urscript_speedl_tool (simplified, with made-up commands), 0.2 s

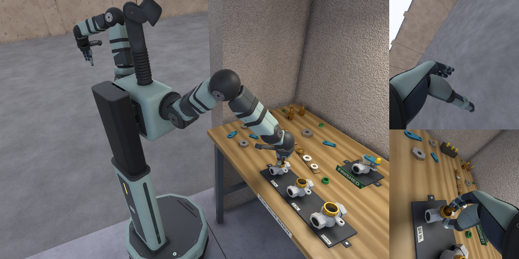R 299 718 754, 1 100 -1, 49 0 87, 27, tips 12 20 104, 20 59 105, 5 59 105, -8 34 56. L -648 506 1458, -2 100 2, 42 2 -91, 81, tips 13 10 103, 18 -89 104, 3 -89 105, -11 -90 102. Base. Camera 810, -4 58 81, 100 7 0

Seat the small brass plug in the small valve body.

right: speedl(in_tool([-0.004, -0.004, 0.001, 0.00, 0.00, 0.00]), a=5)
right: rq_move(175)
right: set_thumb([0.000, 0.000, 0.000])
right: set_index([0.000, 0.000, 0.000])
right: set_middle([0.000, 0.000, 0.000])
right: set_ring([0.000, 0.000, 0.000])
left: speedl(in_tool([0.000, 0.000, 0.000, 0.00, 0.00, 0.00]), a=5)
left: rq_move(0)
left: set_thumb([0.000, 0.000, 0.000])
left: set_index([0.000, 0.000, 0.000])
left: set_middle([0.000, 0.000, 0.000])
left: set_ring([0.000, 0.000, 0.000])
set_base([0.000, 0.000, 0.00])
